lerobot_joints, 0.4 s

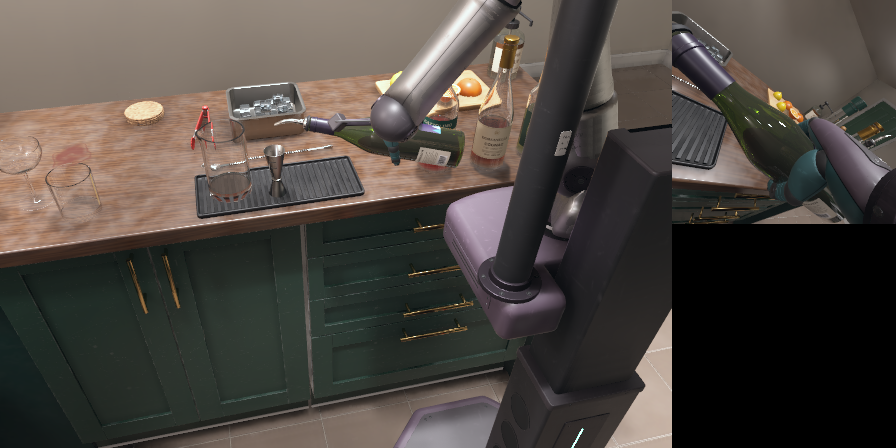R joints -60 17 4 131 109 -62 -45, 346 196 136, 25 -22 -94, 90 -31 31, 49, tips 15 12 123, 21 76 125, 5 76 125, -12 82 121, -28 90 109. Torso joints 806. Camera -548 518 740, 74 -16 -65, -22 -98 0
{"j1.pos": -60.4, "j2.pos": 17.2, "j3.pos": 4.1, "j4.pos": 131.0, "j5.pos": 109.2, "j6.pos": -62.1, "j7.pos": -44.7, "grip.pos": 51, "thumb_x.pos": 15.0, "thumb_y.pos": 12.5, "thumb_z.pos": 123.3, "index_x.pos": 21.0, "index_y.pos": 76.4, "index_z.pos": 124.7, "middle_x.pos": 5.1, "middle_y.pos": 76.0, "middle_z.pos": 124.8, "ring_x.pos": -11.7, "ring_y.pos": 82.3, "ring_z.pos": 121.5, "little_x.pos": -28.1, "little_y.pos": 90.2, "little_z.pos": 109.0, "t1.pos": 806.2}

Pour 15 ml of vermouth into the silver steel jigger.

{"j1.pos": -64.0, "j2.pos": 11.6, "j3.pos": 8.9, "j4.pos": 121.0, "j5.pos": 119.4, "j6.pos": -72.5, "j7.pos": -55.0, "grip.pos": 35, "thumb_x.pos": 14.2, "thumb_y.pos": 44.6, "thumb_z.pos": 117.3, "index_x.pos": 20.9, "index_y.pos": 60.2, "index_z.pos": 122.6, "middle_x.pos": 4.2, "middle_y.pos": 67.4, "middle_z.pos": 122.1, "ring_x.pos": -11.7, "ring_y.pos": 77.1, "ring_z.pos": 120.5, "little_x.pos": -27.6, "little_y.pos": 87.1, "little_z.pos": 109.9, "t1.pos": 806.4}
